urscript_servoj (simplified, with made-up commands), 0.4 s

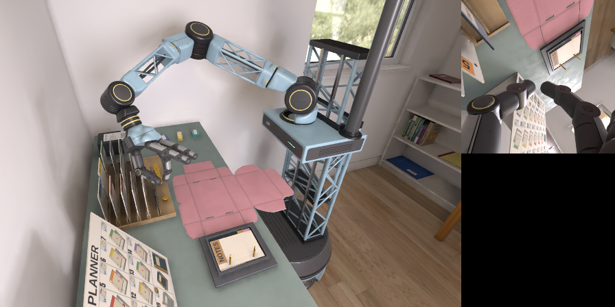R joints 38 67 74 92 -27 67 -119, 702 202 206, -30 53 -79, -80 31 51, 7, tips 0 -16 176, 30 124 157, 0 14 178, -30 125 157. Torso joints 504. Base. Camera 728 865 717, -31 -78 -55, -94 35 3
servoj([0.6553, 1.1620, 1.2862, 1.5982, -0.4656, 1.1656, -2.0698])
rq_move(244)
set_thumb([0.000, -0.016, 0.176])
set_index([0.030, 0.124, 0.157])
set_middle([0.000, 0.014, 0.178])
set_ring([-0.030, 0.125, 0.157])
set_torso([0.504])
set_base([0.000, 0.000, 0.0000])

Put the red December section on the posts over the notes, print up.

servoj([0.6106, 1.0934, 1.2562, 1.5055, -0.6121, 1.3052, -2.2452])
rq_move(245)
set_thumb([0.000, -0.015, 0.176])
set_index([0.030, 0.124, 0.158])
set_ring([-0.030, 0.125, 0.158])
